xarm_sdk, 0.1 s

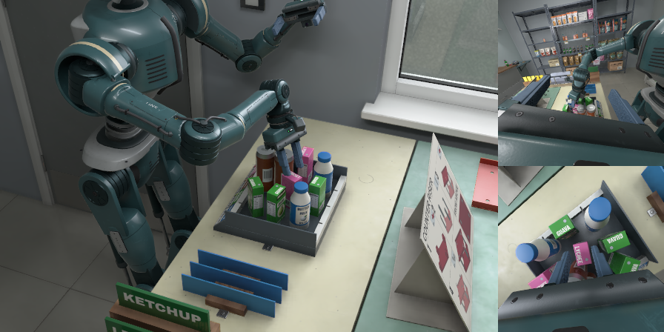R 479 -11 161, 31 -14 -94, -39 -92 0, 39. L 389 249 433, 6 -100 -7, -93 -3 -36, 110. Base. Camera 881 -1291 1152, -31 74 -59, 93 37 -1
right.set_servo_cartesian([478.8, -10.8, 160.6, 180.0, -20.0, -23.2])
right.set_gripper_position(302)
left.set_servo_cartesian([388.8, 249.3, 433.5, -100.9, -68.3, -166.2])
left.set_gripper_position(850)
base.move(0.0, 0.0, 0.0)

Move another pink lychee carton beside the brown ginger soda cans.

right.set_servo_cartesian([478.4, -9.9, 155.6, 180.0, -20.1, -23.2])
base.move(-0.3, 0.1, 0.0)
